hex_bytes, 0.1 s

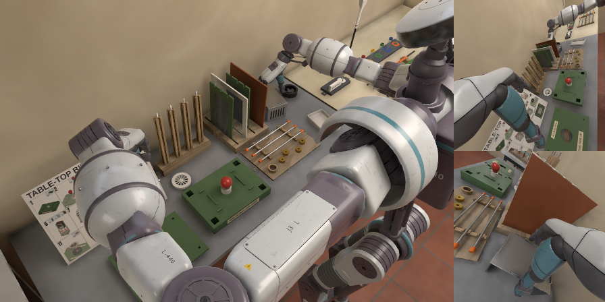R 194 1179 1383, 0 100 0, -90 0 -43, 117, tips 21 -10 153, 30 125 155, 6 129 155. L -240 814 654, 0 100 0, -6 0 -100, 119, tips 22 14 152, 30 -130 154, 6 -130 154. Base. Camera 1241, 0 75 66, 100 0 0

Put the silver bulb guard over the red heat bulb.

80080080080080080017F8008008008008008008007F3800800800800800800800000800800800800800800800800800800800800
